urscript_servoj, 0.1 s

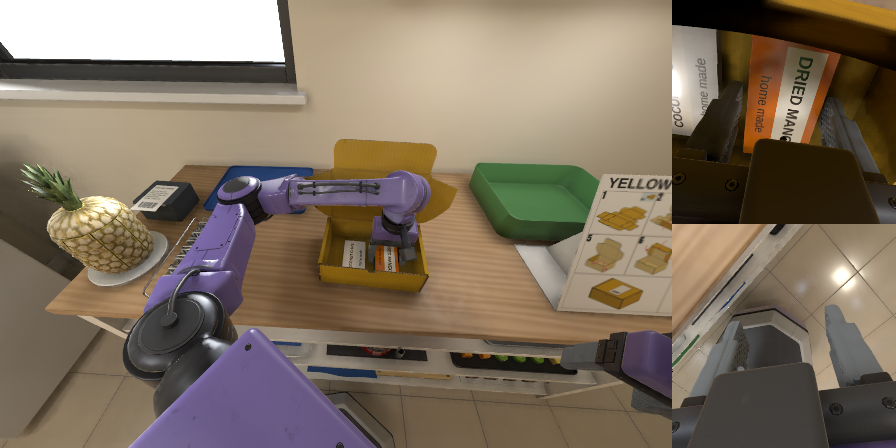R joints 131 66 76 134 -40 -109 102, 390 -203 136, 26 0 -97, 0 -100 0, 67. L joints 84 47 103 111 -48 -123 137, 462 157 28, 0 0 -100, 51 -86 0, 67. Torso joints 586. Base. Head 38 46. Camera 113 50 503, 55 43 -72, 62 -79 0
servoj([2.2870, 1.1481, 1.3227, 2.3337, -0.7059, -1.9089, 1.7725]) # right
rq_move(74) # right
servoj([1.4612, 0.8218, 1.7928, 1.9407, -0.8449, -2.1509, 2.3953]) # left
rq_move(72) # left
set_torso([0.586])
set_base([0.000, 0.000, 0.0000])
set_head([0.6649, 0.8026])

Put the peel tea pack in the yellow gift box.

servoj([2.2866, 1.1503, 1.3225, 2.3362, -0.7075, -1.9083, 1.7727]) # right
servoj([1.5402, 0.8165, 1.7845, 1.9276, -0.7518, -2.1954, 2.4266]) # left
set_base([0.000, 0.000, -0.0004])
set_head([0.6629, 0.8026])
